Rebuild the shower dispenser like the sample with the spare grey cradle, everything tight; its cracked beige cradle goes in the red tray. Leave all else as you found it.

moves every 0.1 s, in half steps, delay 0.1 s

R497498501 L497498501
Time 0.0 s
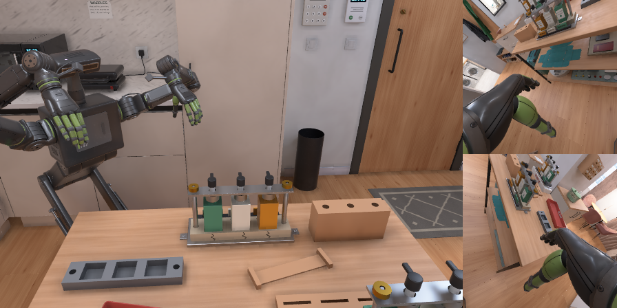C528 R380605479501600499574499432096t515488623i521606624m504606625r487607622l472604602e298598486 L450628567500600500426500568096t515512623i521394624m504394625r487393622l472396602e447615650

R497496501 L497496501
R497488501e500490500 L497488501e500490500
R497478501e500478500 L499476502e500478500
R499468502e500468500 L499466502e500468500
R497460501e500462500 L497460501e500462500
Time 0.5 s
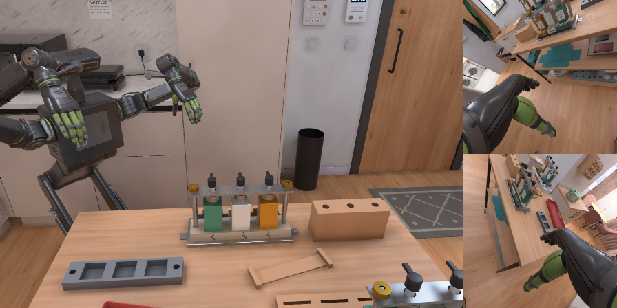C528 R380601479500600499574499432096t515488623i521606624m504606625r487607622l472604602e298593486 L450625567499600500426500568096t515512623i521394624m504394625r487393622l472396602e447611650

R497450501e502456501 L497452501e501456498
R497444501e503452503 L497444501e500452496
R499450502e503454503 L497450501e499454497
R499458502e502460501 L497458501e500460500
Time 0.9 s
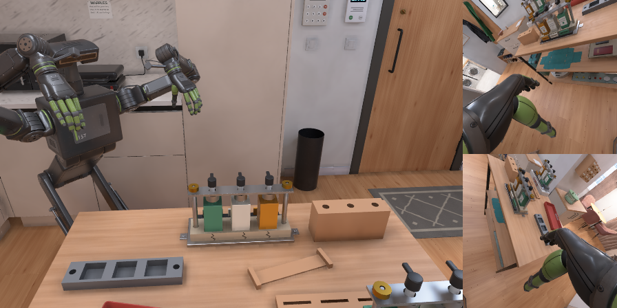C528 R380591479501600500573499432096t515488623i521606624m504606625r487607622l472604602e299583487 L450614567499600500426500568096t515512623i521394624m504394625r487393622l472396602e446601649

R497458501e500462500 L499458502e500462500
R497460501e498462499 L499458502e500462500
R497458503e500460500 L497458501e500460500
R497458501e500462500 L497460501e500460500
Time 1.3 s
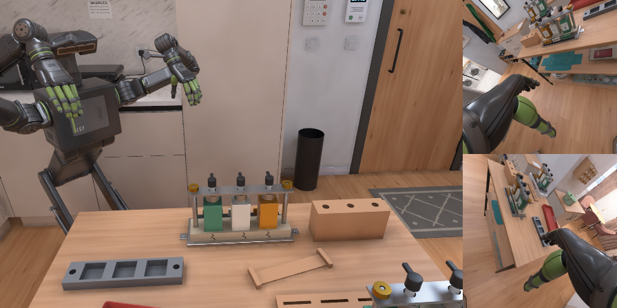C528 R380583479500600499574499432096t515488623i521606624m504606625r487607622l472604602e299577487 L450606567499600500426500568096t515512623i521394624m504394625r487393622l472396602e446595649

R497460501e501462498 L497460501e500462500
R497460501e500460500 L497458501e500460500
R497460501e500460500 L497460501e500460500
R497458501e500460500 L497458501e500460500
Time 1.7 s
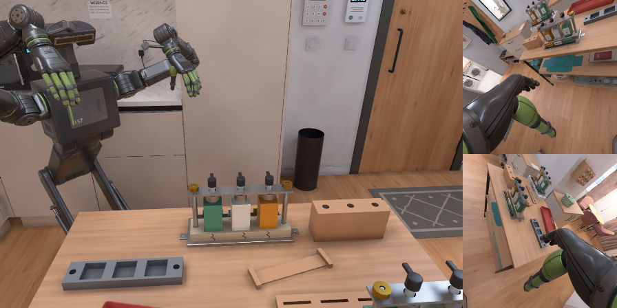C528 R380573479500600499574499432096t515488623i521606624m504606625r487607622l472604602e299566487 L450597567499600500426500568096t515512623i521394624m504394625r487393622l472396602e446584649

R497460501e501462498 L497460501e500462500
R497460501e501462498 L497458501e500462500
R497458501e500460500 L499458502e500462500
R497458501e500460500 L499458502e500460500
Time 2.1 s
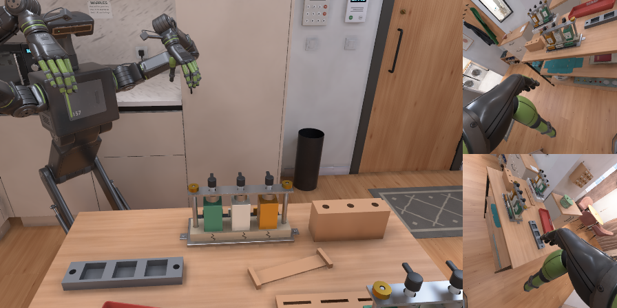C528 R380565479500600499573499432096t515488623i521606624m504606625r487607622l472604602e298557487 L450588567499600500426500568096t515512623i521394624m504394625r487393622l472396602e446575649

R499460504e500460500 L497460501e500460500
R499458502e502460501 L497458501e500460500
R497460501e501462498 L497460501e500462500
R497460501e501462498 L497460501e500462500
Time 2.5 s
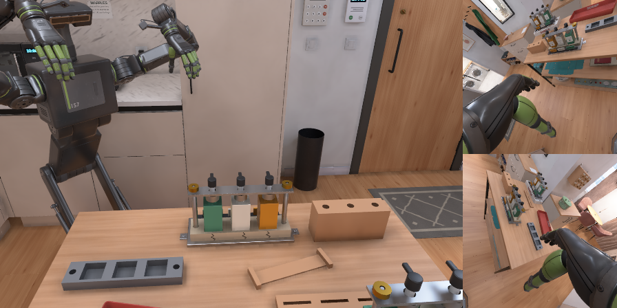C528 R380557479500600499574499432096t515488623i521606624m504606625r487607622l472604602e299551487 L450580567499600500426500568096t515512623i521394624m504394625r487393622l472396602e446568649

R497464501e499462497 L497464501e502464501
R497470501e497466497 L497470501e501466503
R497482501e497480497 L497482501e501478503
hold
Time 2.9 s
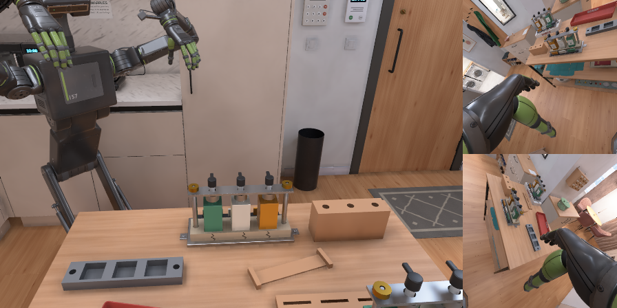C528 R380549479500600499574499432096t515488623i521606624m504606625r487607622l472604602e298542486 L450573567499600500426500568096t515512623i521394624m504394625r487393622l472396602e447560650

hold
L497496503
hold
hold
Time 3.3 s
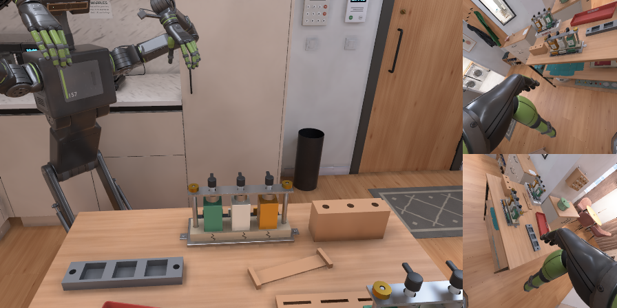C528 R380549479500600499574499432096t515488623i521606624m504606625r487607622l472604602e298542486 L450572567499600500426500568096t515512623i521394624m504394625r487393622l472396602e447559650

hold
B502502498
B506506495
B511511490
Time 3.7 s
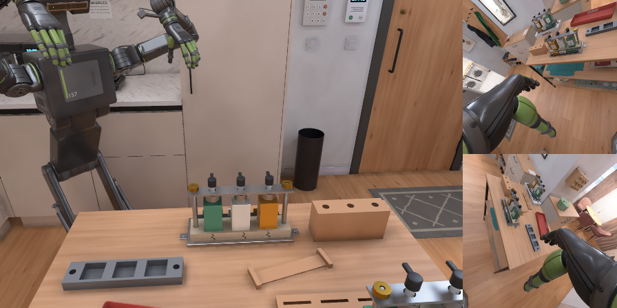C528 R380549479501600499573499432096t515488623i521606624m504606625r487607622l472604602e298542486 L450572567500600500427500568096t515512623i521394624m504394625r487393622l472396602e447559650

B516516486
B520520483
B524524480
B528528476
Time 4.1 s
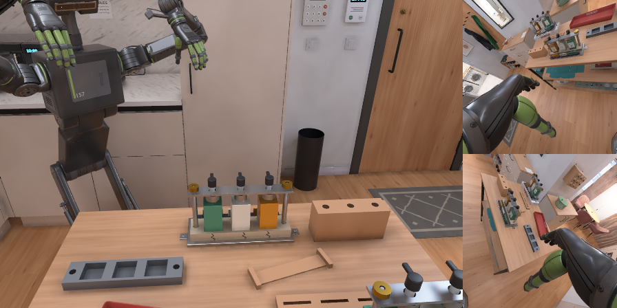C528 R385549477501600499570499429096t515488623i521606624m504606625r487607622l472604602e303542488 L460572562500600500430500571096t515512623i521394624m504394625r487393622l472396602e458559645

B532531472
B535534469
B539537466
B542540464
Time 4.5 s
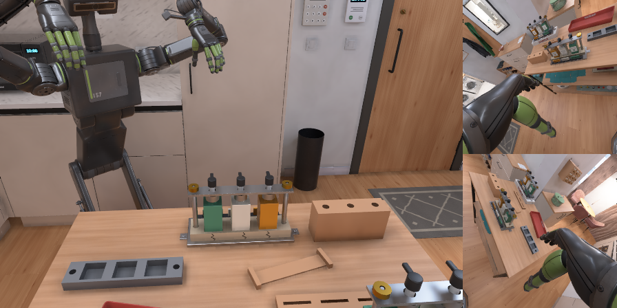C528 R396549472501600499563499422096t515488623i521606624m504606625r487607622l472604602e316542491 L478572549500600500437500578096t515512623i521394624m504394625r487393622l472396602e487559631

L502498501 B544543462
B547545460
B549546458
B550548457
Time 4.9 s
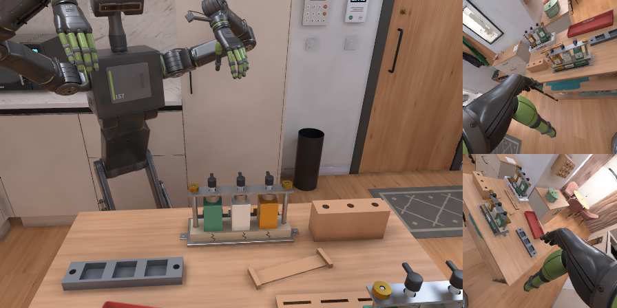C528 R409549465500600499553499415096t515488623i521606624m504606625r487607622l472604602e331542493 L500572531499600500447500585096t515512623i521394624m504394625r487393622l472396602e518559611

B551549456
B552549456
B553550455
B553550455
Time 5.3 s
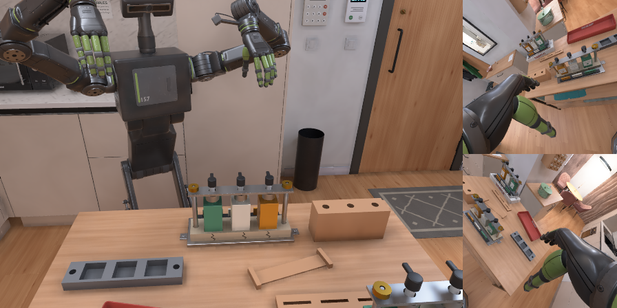C528 R421549455500600499541499409096t515488623i521606624m504606625r487607622l472604602e348542494 L520572508499600500459500591096t515512623i521394624m504394625r487393622l472396602e550559585

B552549455
B551549456
B549547457
B548546458
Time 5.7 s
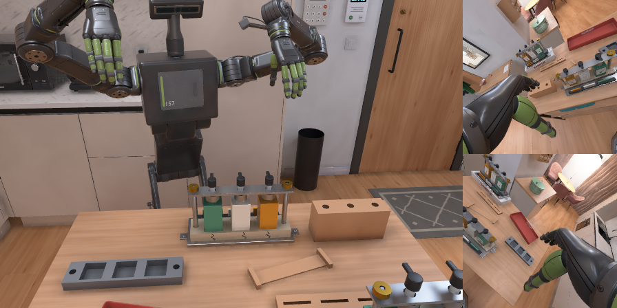C528 R431549445500600499529499404096t515488623i521606624m504606625r487607622l472604602e361542492 L536572485499600500471500596096t515512623i521394624m504394625r487393622l472396602e570559563

B546544461
R495498502 B544542463
B541539465
B538536467
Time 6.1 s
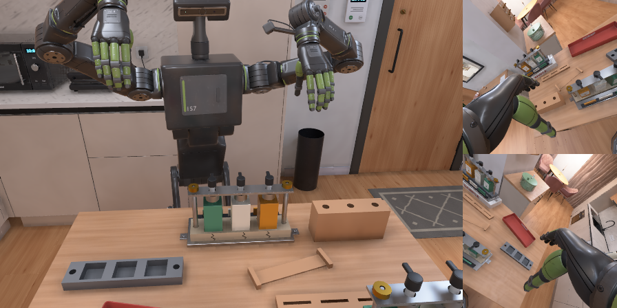C528 R440549433500600499518499402096t515488623i521606624m504606625r487607622l472604602e376542489 L548572461499600500482500598096t515512623i521394624m504394625r487393622l472396602e593559533

B533533471
B530530474
B526526477
B522522480
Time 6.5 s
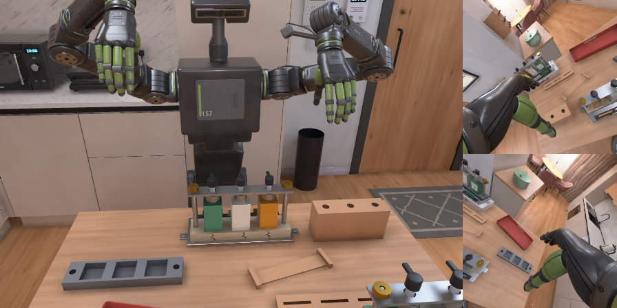C528 R445549424500600499508499400096t515488623i521606624m504606625r487607622l472604602e388542485 L556572441499600500492500600096t515512623i521394624m504394625r487393622l472396602e609559505

B518518484
B514514488
B510510492
B505505495
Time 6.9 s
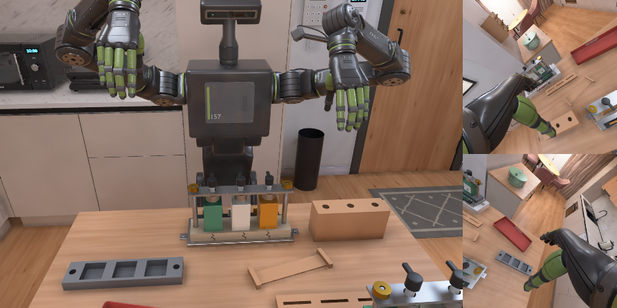C528 R447549420500600499505499400096t515488623i521606624m504606625r487607622l472604602e392542483 L559572433499600500495500600096t515512623i521394624m504394625r487393622l472396602e613559496

hold
hold
hold
hold
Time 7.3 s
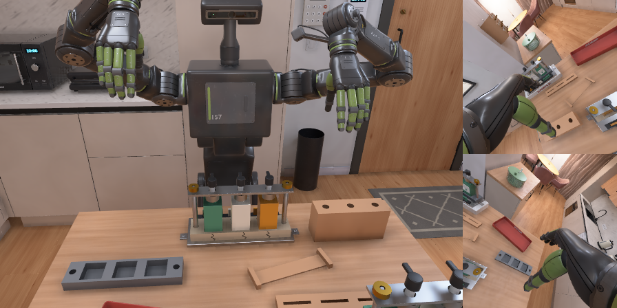C528 R446548420500600499504499400096t515488623i521606624m504606625r487607622l472604602e393541483 L558572433500600500496500600096t515512623i521394624m504394625r487393622l472396602e614559494

hold
hold
hold
hold
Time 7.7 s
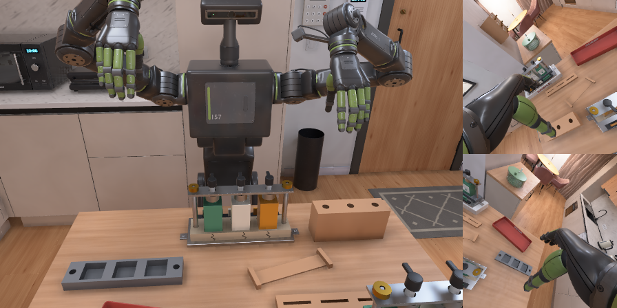C528 R447549419500600499504499400096t515488623i521606624m504606625r487607622l472604602e393542483 L559572432500600500496500600096t515512623i521394624m504394625r487393622l472396602e614559494

hold
hold
L499498502
Li501500500r500508501l500501501
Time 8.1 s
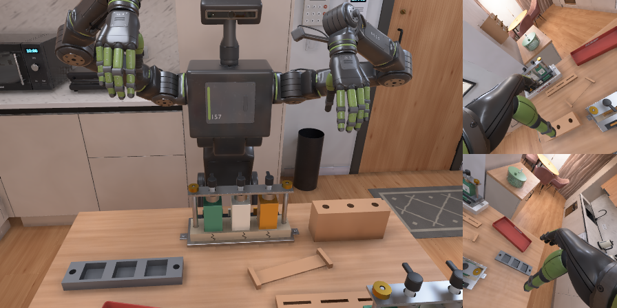C528 R447549420500600499504499400096t515488623i521606624m504606625r487607622l472604602e393541483 L558572432500600500496500600096t515512623i521394624m504394625r487393622l472396602e614559494

Li502500500m501500500r500538496l502520507
Li502500500m502500500r502563471l505552498
Lr502554450l507562471
Lr502527451l505541452
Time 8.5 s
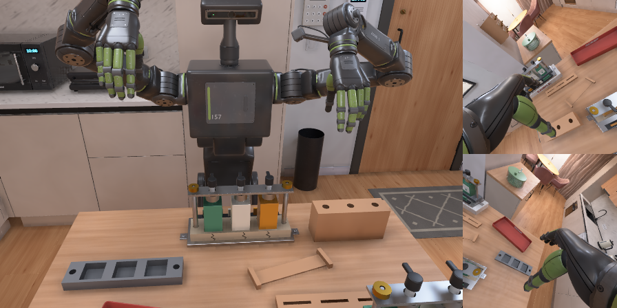C528 R447549420500600499504499400096t515488623i521606624m504606625r487607622l472604602e393542483 L559572432500600500496500600096t515512623i523395624m505394625r488447606l475434607e614559493

Lr501505473l502514464
Ll500499485
Lr500499497l501500497
Ll501500498
Ri501500500r500492501l500499501
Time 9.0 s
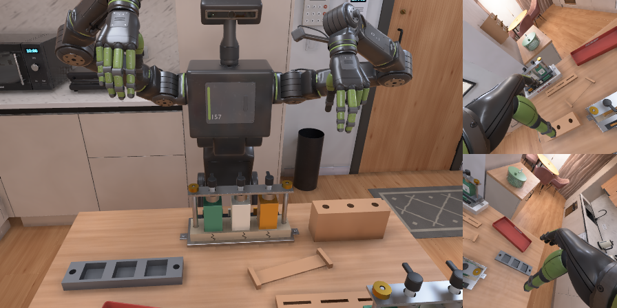C528 R447549420500600499504499400096t515488623i521606624m504606625r487607622l472604602e393541483 L559572432500600500496500600096t515512623i523394624m506394625r490460567l479461563e614559493

Ri502500500m501500500r500462496l502480507 Ll500500498
Rm502500500r502437471l505448498 Ll500500498
Ri502500500m502500500r502447450l507438471
Rr502474451l505459452
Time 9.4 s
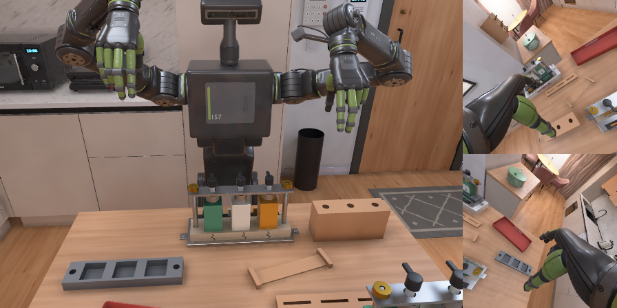C528 R447549420500600499504499400096t515488623i523605624m506606625r489545594l477552600e393541483 L559572432500600500496500600096t515512623i523394624m506394625r490460566l479461560e614559493

Rr501495473l502486462
Rl500500482
hold
R509512505500494500500t500511501i500485501m500488500r500501498 L492506505500506500500t500489501i501515501m500512500
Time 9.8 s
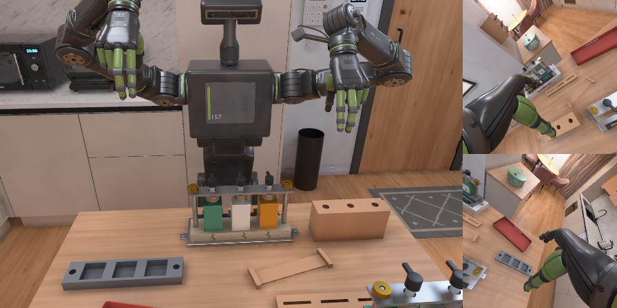C528 R447549420500600499504499400096t515488623i524605624m506606625r490540567l478538561e393541483 L559572432500600500496500600096t515512623i523394624m506394625r490460566l479461560e614559493

R521536512500482500500t500512501 L478522507500516500500t500488501
R533556519500472500500t500514501i500487500m500488500 L467534509500526500500t500487501i500513500m500512500
R541568522500468500500t500512500i500490500m500488500 L460542510500532500500t500488500i500511500m500512500
R545572524500464500500t500512500i500495500m500488500 L456546513500534500500t500488500i500505500m500512500
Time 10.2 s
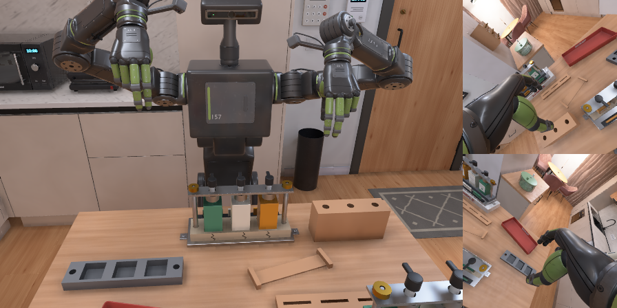C528 R452558422500600499519499402075t515502624i524589625m506593625r490541566l478539560e391545482 L553578433500600500510500599075t515499624i524411625m506407625r490460566l479461560e615561493

R545574522501464498500t500505500i500495500m500494500 L454546512500534500500t500495500i500505500m500506500
R545574522501464498500t500504500i500496500m500495500 L454546512500534500500t500496500i500503500m500505500
R545574524501464498500t500506500l501501499e491530490 L455546511500534500500t500495500l500500499
R545574524501464498500t501526496i499488499m500487497r500500498l501501498 L457546511499534502500t501474496i499512499m500513497r500500498l501500498
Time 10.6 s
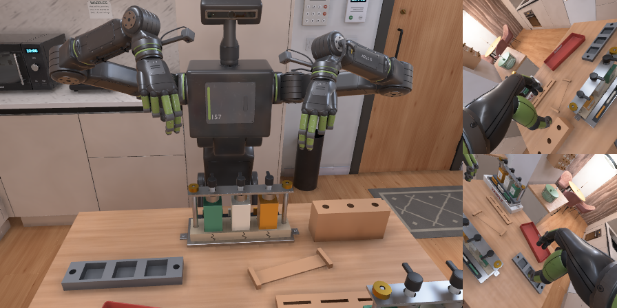C528 R464577427500600499548499412056t515511624i524582626m506582625r490541566l479539560e387555479 L542590435501600500538499592056t515489624i524418626m506418625r490460566l479461560e615568490

R546574524500464500500t500509499i499495499m500495499r500500499l500500499 L456546513499534502500t500492499i500504499m500504499r501500500l500500499
R546572524500464500500t500494500i500502500m500502500r500500501 L456546513500534500500t500505500i500498500m500498500r500500501
R545572522501464498500l500500501 L457544511500534500500r500500501e491514484
R545574522501464498500 L455546511500536500500
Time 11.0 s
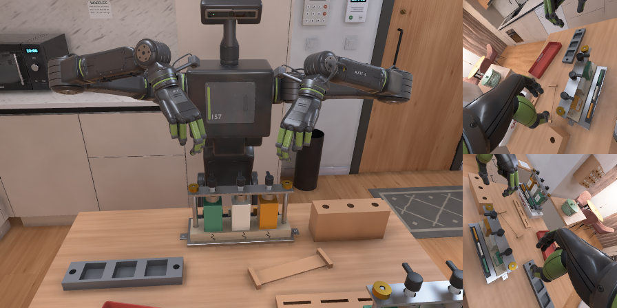C528 R473591431500600499568500426046t515518624i523578625m506579625r490541566l478539559e387561476 L534599437500600500558500581047t515482624i524421625m506421625r490460566l478461559e615571488

R545572524500466500500 L455544511499534502500
R541566522500468500500 L460540510499530502500
R534556517501472498500e513522482 L469534509500526500500
R523536513501482498500e509514488 L480522507500518500500
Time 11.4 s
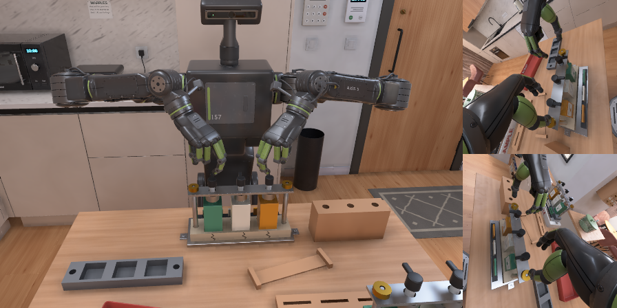C528 R482607435500600500584500446054t515512624i524581625m506581625r490541566l479539560e389568471 L525609439500600500576500565054t515488624i524419625m506419625r490460566l478461559e612575484

R508514507500492500500 L492508505
hold
hold
hold
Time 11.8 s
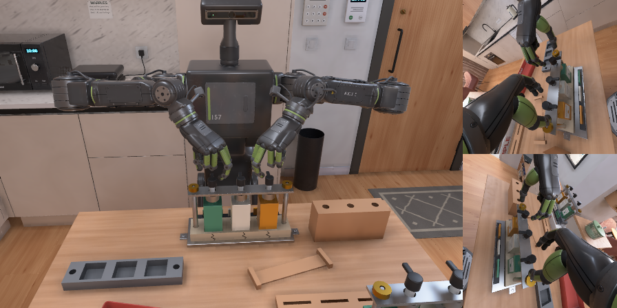C528 R484610436500600500587500451054t515512624i524581625m506581625r490541566l479539560e390570469 L523611439500600500580500560054t515488624i524419625m506419625r490460566l478461559e611577482

hold
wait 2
R500496504 L499496504
hold
hold
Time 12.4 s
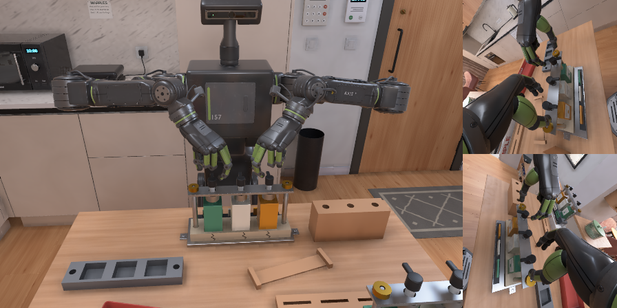C528 R484610436500600500587500451054t515512624i524581625m506581625r490541566l479539560e390570469 L523611439500600500580500561054t515488624i524419625m506419625r490460566l478461559e611577482

hold
R500514504t500507500i500494500m500495500 L500512500t500493500i500506500m500505500
R502530507t500513500i500488500m500489500 L501526498500498500500t500487500i500512500m500511500
R500534504i500488500m500489500 L503532499i500512500m500511500
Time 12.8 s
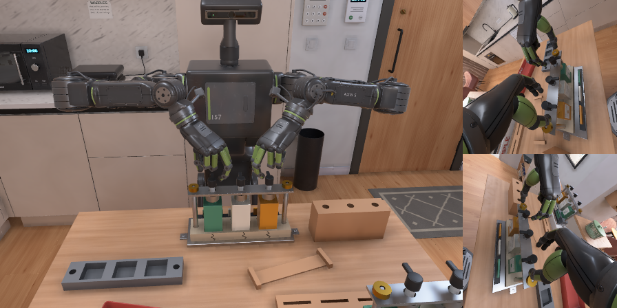C528 R484612436500600500587500451048t515515624i524578626m506579625r490541566l479539560e390571469 L523613439500600500579500561048t515485624i524422625m506422625r490460566l478461559e611577482

R499530502t500511500i500488500m500489500 L502528501t500490500i500512500m500511500
R499520504t500509500i500489500m500489500 L499520502t500491500i500512500m500511500
R499510504t500509500i500494500m500490500 L499510504t500491500i500506500m500510500
R499502502t500503500i500495500m500496500 Lt500497500i500505500m500504500
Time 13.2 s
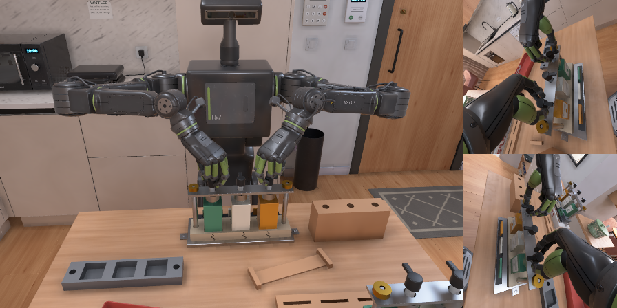C528 R485618436500600500587500451018t515530624i524562626m506563625r490541566l479539560e390574469 L523618439500600500579500561018t515470624i524438626m506437625r490460566l478461559e612581482

Rt500503499i500497499m500498499 Lt500497499i499504499
Rt501515494i498490496m500492496r500500497l500500498 Lt501484494i498510496m500507496r500500498l501499498
Rt503528488i497486494m500487493l501500497 Lt503472488i498515494m500513493r500500497
Rt502523491i498489496m500489495r500500497 Lt504469487i498516494m500515493r500500497l501499497
Rt502520493m499490496r500500497l501501497 Li497516494m499516493r500500497
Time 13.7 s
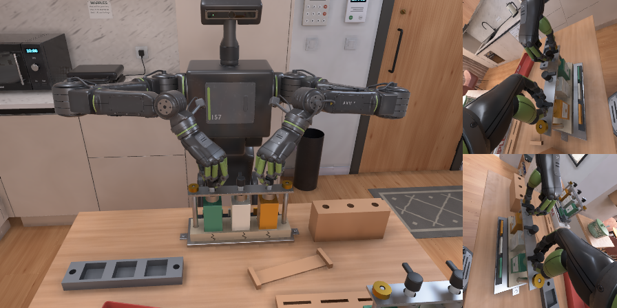C528 R485619436500600500587500451014t515532623i523559625m506562625r490541564l479539558e390574469 L523619439500600500579500561014t515468624i524440625m506438625r490460564l479461558e612581482

Rr500500497 Lr500500497l501500498
Rr500500497l500500498 Lr500500497l500500498
Rr500500497l500500498 Lm500515493r500500497l500500498
hold
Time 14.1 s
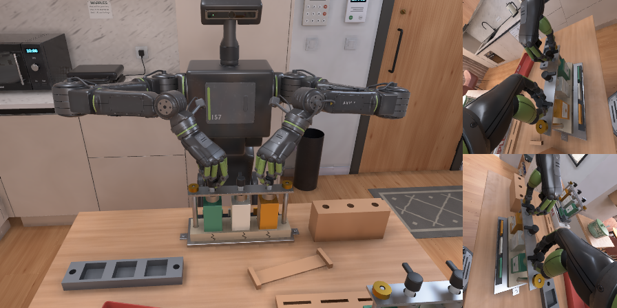C528 R485619437500600500587500451014t515532623i524559625m505562625r490541561l479540555e390574469 L523619439500600500579500561013t515468624i523440625m505439625r490460561l479460555e612581482

Ri498490497r500501497l500501498 Lr500499497l500499498
hold
hold
Rr500501498l500501498 L499496502r500499499l500499499
R499494502 L499494502
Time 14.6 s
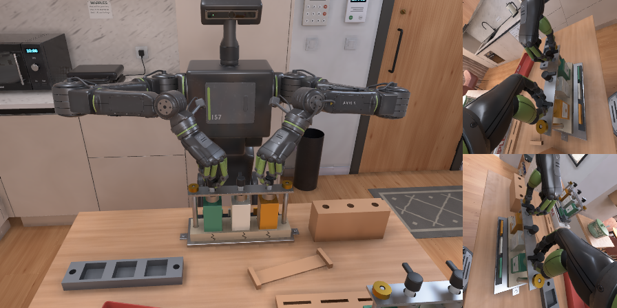C528 R485619436500600500587500451014t515532623i524559625m505562625r490541557l478541552e390574469 L523619439500600500579500561014t515468624i523440625m506438625r490459557l478459552e612581482

R499488502 L499488502
R501482503 L499482502t503470487r499499499
R500480504 L499480504
R500474504t502521492i498489495m500488494r499501500 L499474504
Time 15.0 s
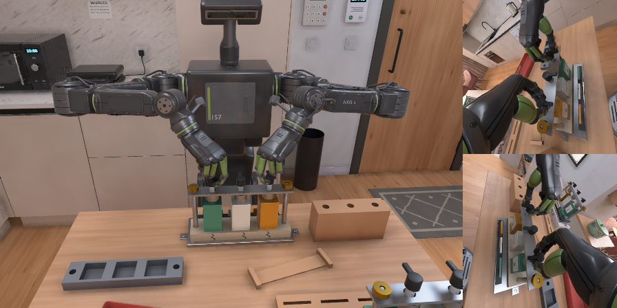C528 R484618436500600500587501451014t515532623i524560625m505563625r490542556l478542551e390574469 L523617439500600500579500561014t516468624i523440625m506438625r490458557l478458552e612580482

R500464504t502523491i498487495m500486494 L499464504
R500460504t502526489i498486494m500485492 L500460504
R499474502t503527488i498488495m500484493 L500480504
Rt503517492m500494498
